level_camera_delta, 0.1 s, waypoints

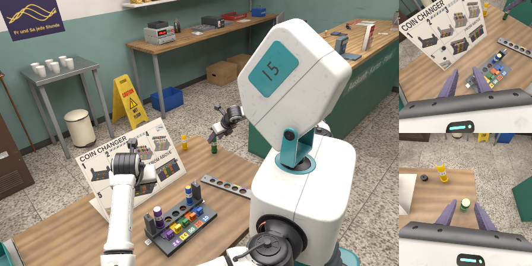R 30 783 1199, -34 80 49, 82 0 57, 56. L -240 632 690, -12 82 56, 98 1 18, 45. Base. Camera 878, -3 53 85, 100 6 0

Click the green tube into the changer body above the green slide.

R494512507500502501500 L500500500500500500500 B500500500
